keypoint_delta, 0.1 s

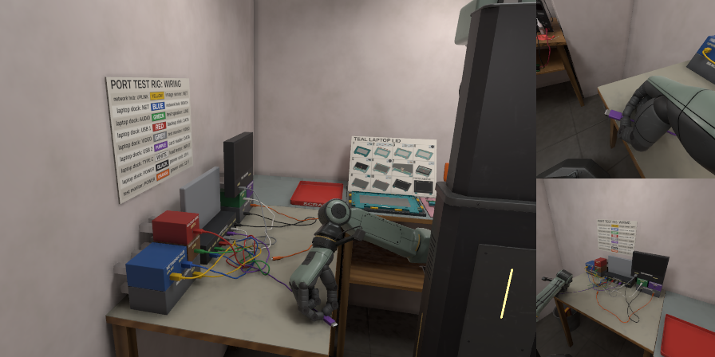R 135 546 715, 26 90 -34, -88 7 -47, 0, tips 22 46 129, 25 64 131, 8 53 81, -13 49 73. Base. Camera 545, 0 27 96, 100 -1 0

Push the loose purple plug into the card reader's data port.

R500493500500500500500500500t500504498i501495497m500500496r500501497 B500500500
